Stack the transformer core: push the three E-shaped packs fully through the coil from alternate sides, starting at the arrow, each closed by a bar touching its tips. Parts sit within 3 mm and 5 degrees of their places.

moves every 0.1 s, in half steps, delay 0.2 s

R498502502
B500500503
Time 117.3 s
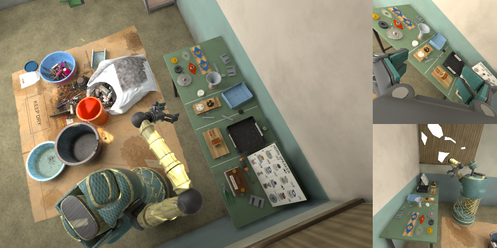C572 R474796368565562544569475433112e497753247

B500500512
B500500525
R497502508 B500500537
B500500547
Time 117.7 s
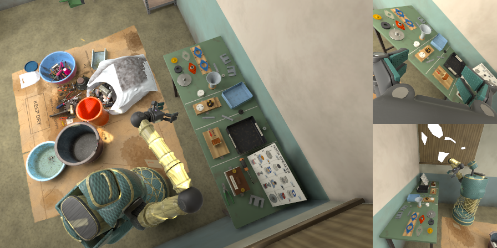C572 R471796370564562546571475434112e497753249

B500500556
R498500504 B500500564
B500500571
R496502503 B500500575
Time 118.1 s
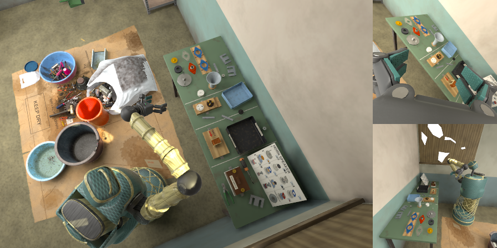C572 R447796387555562556582475448112e494753273

B500500576
B500500576
B500500575
B501500573
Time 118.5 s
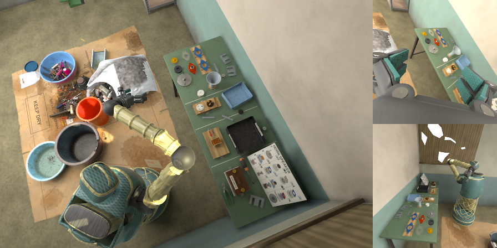C572 R417796399543562566590475465112e488753294

B501500564
B501500555
B499500545
R486502502 B499500535
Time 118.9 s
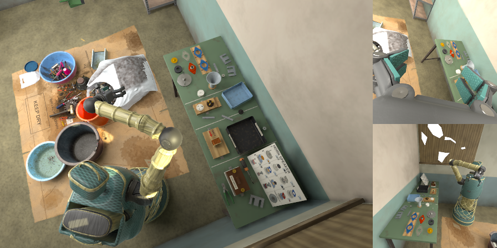C572 R385796407528562573596475484112e480755318

B500500524
R505504507 B500500512
R522498499 B502500503
B508500499
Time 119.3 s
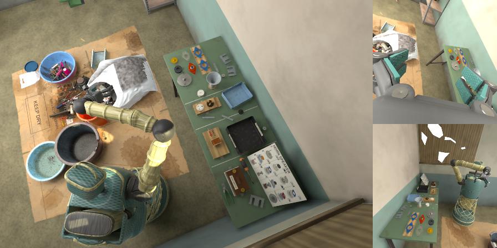C572 R367796407521562576596474494112e472755329

B515500499
B522500499
B530500500
B537500500
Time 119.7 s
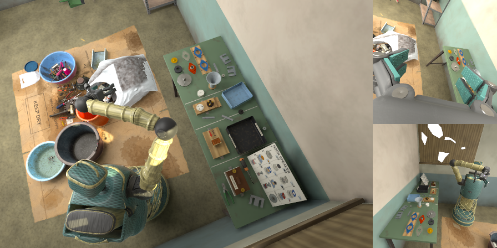C572 R370796411521562576597475494112e473756333

B543500500
R497506506 B548500500
B554500500
B559500500
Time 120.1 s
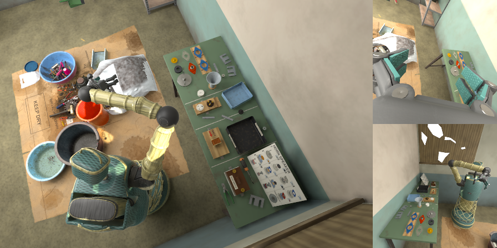C572 R372796428521562576597475494112e475756348

B562500500
B566500500
B570500501
B572500499
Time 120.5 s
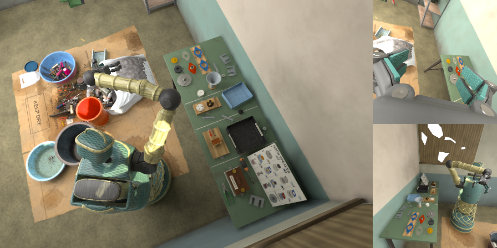C572 R375795457521562576597475494112e478756380

B572500499
B571500500
B570500500
B570500501
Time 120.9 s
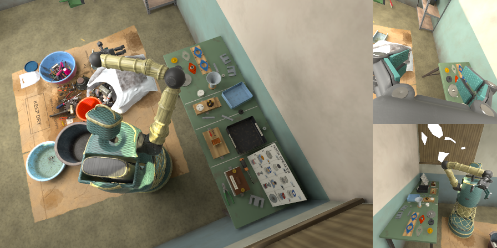C572 R379794483521561576597475494112e478755404

B568500500
B564500499
B561500499
B557500500
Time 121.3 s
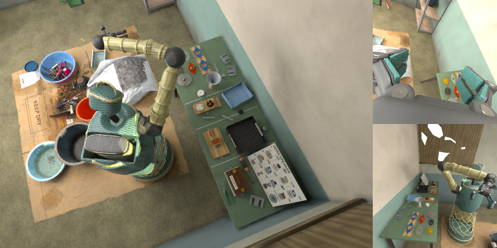C572 R383795517521561576597476494112e485754439

B552500500
B547500500
B541500500
B535500500
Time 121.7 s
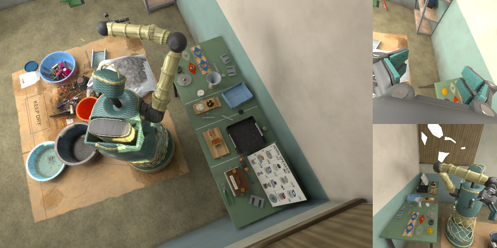C572 R384795541521562576597475494112e487754462

B528500500
B521500500
B513500500
B506500500
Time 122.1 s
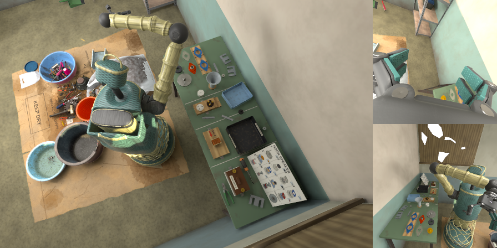C572 R385796554521562576597475494112e488754473

B501500496
B500500489
B500500481
B500500472
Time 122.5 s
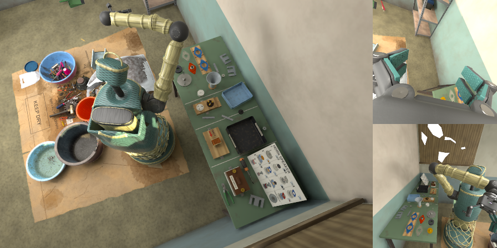C572 R387796556522562576596475492112e489754475

R502502500 B499500463
B499500456
B500500449
R500502500 B500500442
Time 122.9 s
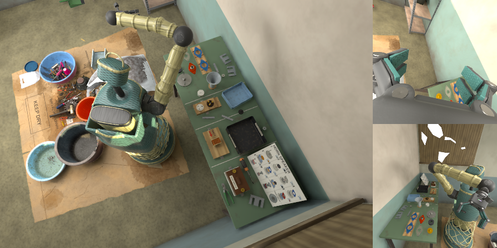C572 R404796555530562573595475482112e497754463

B500500436
B500500431
R500502498 B500500426
B500500423
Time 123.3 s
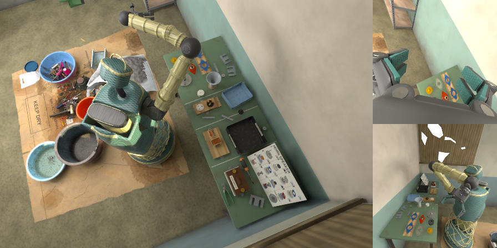C572 R430796550541562567591475467112e505755448

B500500421
B500500419
B500500418
B500500419
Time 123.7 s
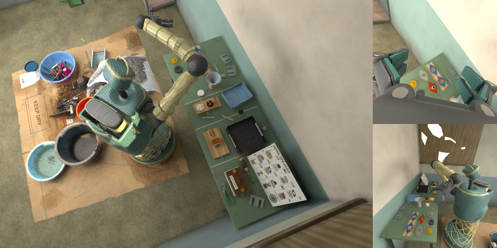C572 R465796535556562555581475446112e514755418

B500500420
B500500422
B500500426
B500500430
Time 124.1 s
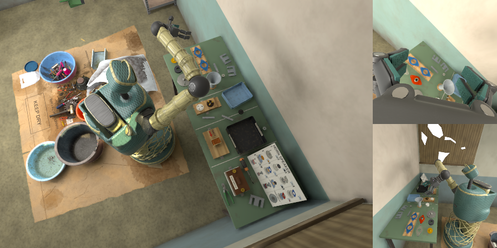C572 R497796511568562540565475428112e516755386

B500500435
B500500440
B500500447
B500500454
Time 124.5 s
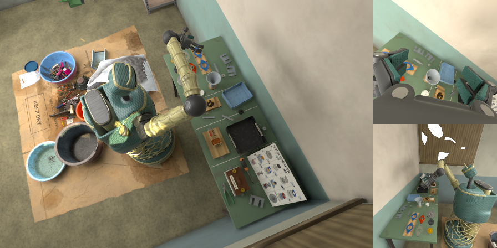C572 R520796482575562523547475415112e508755353

B500500461
R498502504 B500500469
B500500478
B500500487
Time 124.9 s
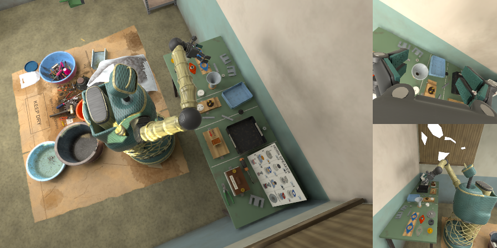C572 R529796467577562515537475411112e503755340

R499502504
hold
hold
hold
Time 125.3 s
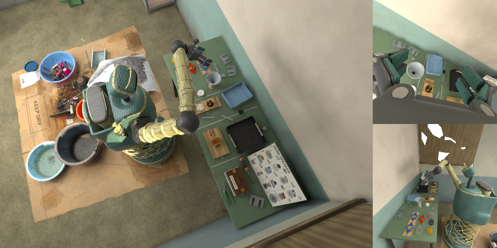C572 R531796462578562512534475409112e501754336

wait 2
R503506504
R508514515499500504500
R518526529499500508500e507502525
R529538540499498510500e508502535
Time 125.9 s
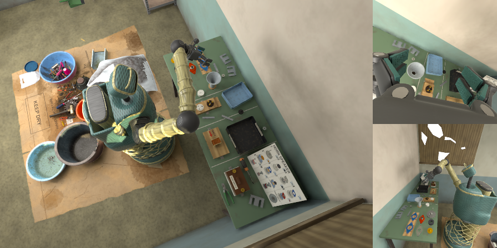C572 R531796463577562512534475409112e501755337

R538550551498498512500e512508546
R544562562498498516500e517512559
R551574571498498518500e520516567
R556582578500498516500e521520575
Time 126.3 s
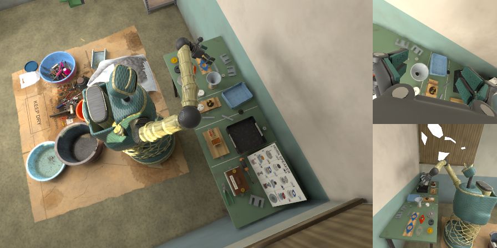C572 R538805473572569512537477410112e504757348

R562590583502498516500e520526581
R564598585504498517500e519532585
R565602589504498515500e519536589
R565604589504498513500e516540593
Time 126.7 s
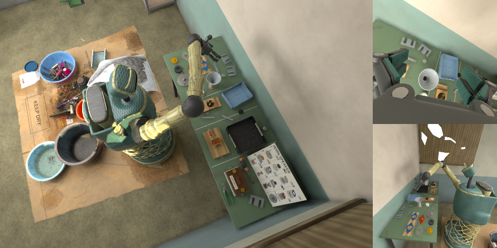C572 R551823490562578512540482410112e509763366

R565604587507498511500e512544592
R562602585507496509500e509546588
R558594580507496507500e507546586
R553588575510496503500e504546579
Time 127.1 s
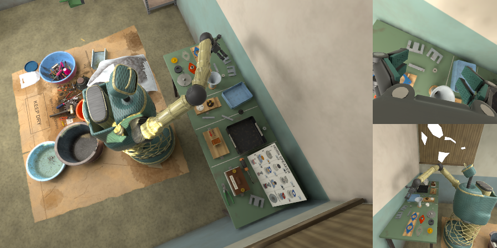C572 R564843507554583515542488410112e512770382

R547580571510496501500e499544572
R540570566508496499500e495542568
R535560559508496497500e494538560
R528550552508498497500e494534550
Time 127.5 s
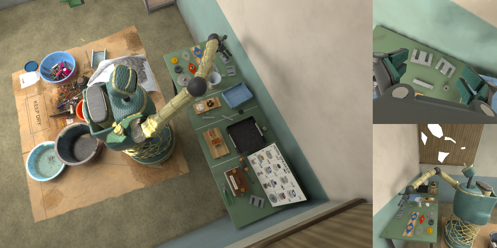C572 R576862523550584520545495411112e514781400

R521538541508498497500e493526539
R516528532506496497500e492518529
R511520522e495512520
R504510513e495504509
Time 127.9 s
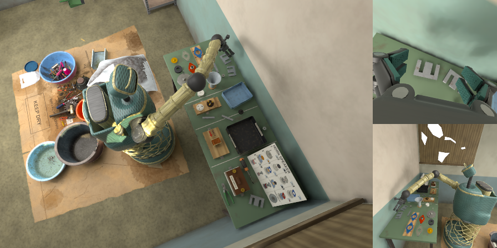C572 R583873536551582526547499412112e513791414

hold
R500502500
hold
hold
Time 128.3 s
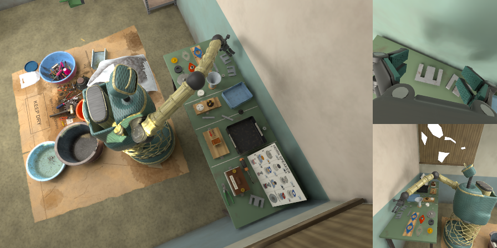C572 R584875538551581528548500412112e512792416

hold
hold
R500502498
hold
hold
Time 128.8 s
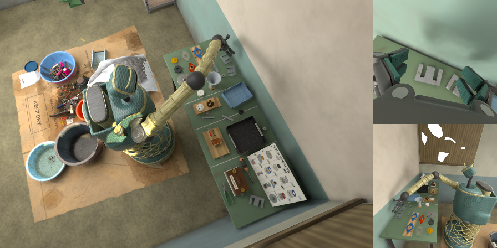C572 R585875538551581528548500412112e512792416

R498504500502500500495
R498510500
R500522498
R502540500
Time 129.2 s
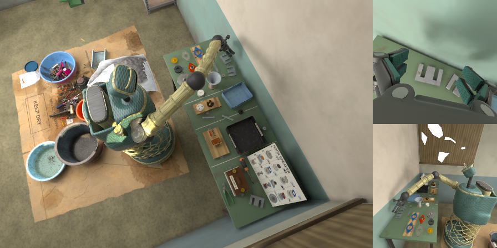C572 R584876538551581528548500412107e513792415

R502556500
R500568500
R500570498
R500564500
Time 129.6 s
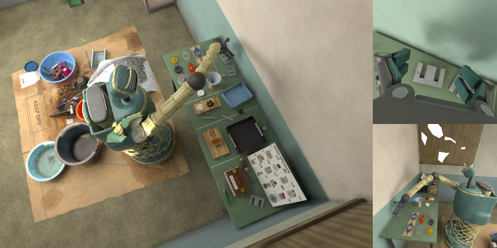C572 R585885538551581528548500412107e514795417

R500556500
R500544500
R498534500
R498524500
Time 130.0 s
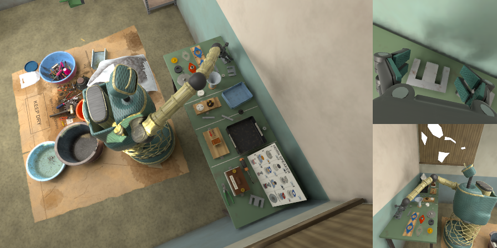C572 R585899538551581528548500412107e515802420

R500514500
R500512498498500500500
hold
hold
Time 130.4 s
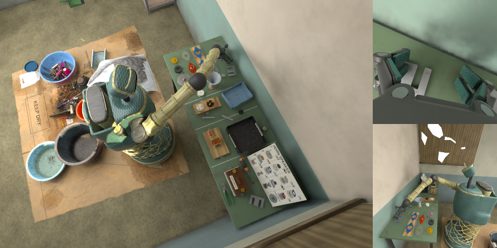C572 R585901538551581529548501412108e516803420

R500500498496500498503
R502488500e490486503
R500464502e490478497
R496442503498500500500e491470489
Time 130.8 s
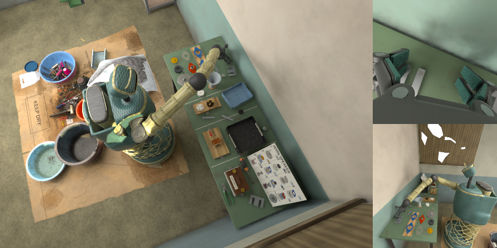C572 R585901537551581528547501412111e516803420

R493430505498500502500e492470487
R488430513498502504500e491476491
R479446521497502508500e490488503
R470466526495504509500e488500517
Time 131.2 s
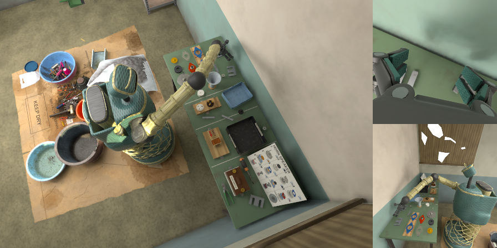C572 R584888538551582527547500412112e514798419

R466494532495504509500e486514526
R466516532495504509500
R475528523497504508500
R486528512
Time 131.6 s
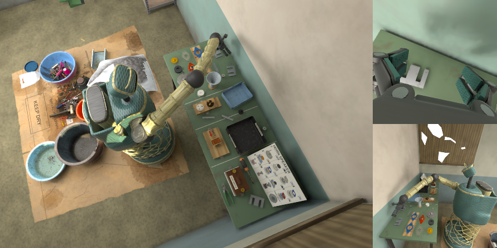C572 R577882545546586523545500411112e512798422

R494524503
R498516502500500500500
R500508500
R500504500
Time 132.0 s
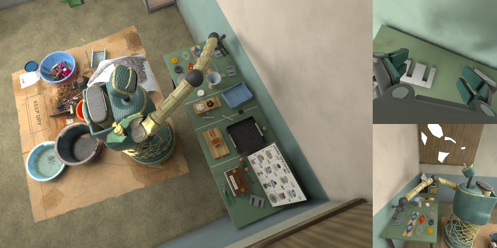C572 R575887547544587521543500410112e511803426

hold
hold
R493502505498500502500
R487502508497502506500
R480504516495504509500
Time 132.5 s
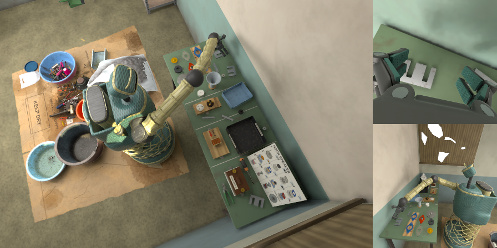C572 R575888547544587521543500410112e511803426

R475504521494504511500
R475504521495502509500
R480504518497502508500
R487502510497502506500
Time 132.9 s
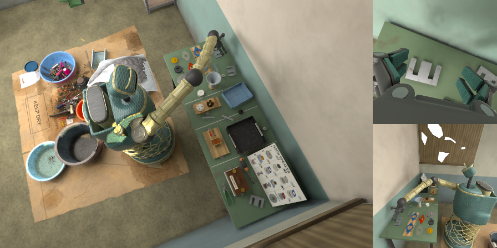C572 R571888550538591518541500409112e510807430

R493502507498502504500
hold
hold
hold
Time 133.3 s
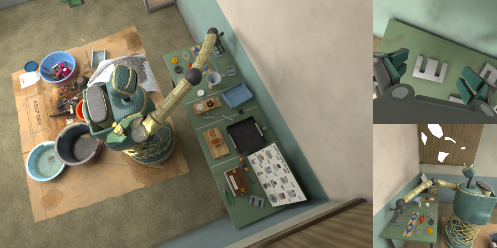C572 R568888553534593515540500408112e509811433

R498514500
R498526500
R498544500
R498554498
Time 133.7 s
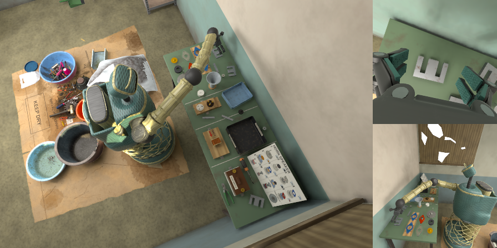C572 R567889553534593515540500408112e509811434

R498552500e519530494
R500542500
R502530498
R500518500
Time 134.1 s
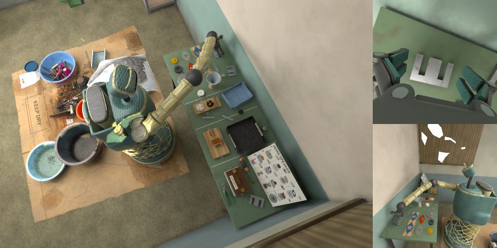C572 R567899553534593515540500408112e511817434

hold
hold
hold
hold
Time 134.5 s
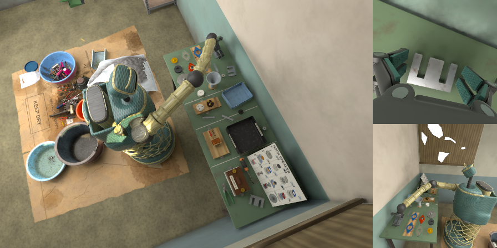C572 R567904553534593515540500408112e512819434

R498502500500500500471
hold
hold
hold
hold
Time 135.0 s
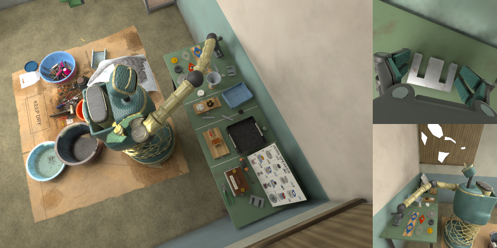C572 R567904553534593515540500408097e512819434

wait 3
R500490500
R500478500
R500454500
R500432498
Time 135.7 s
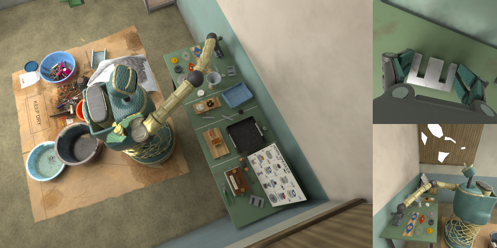C572 R567902553534593515540500408097e512818434

R501418496
R499416490500502500500
R499416480500506500500
R496416467500508502500
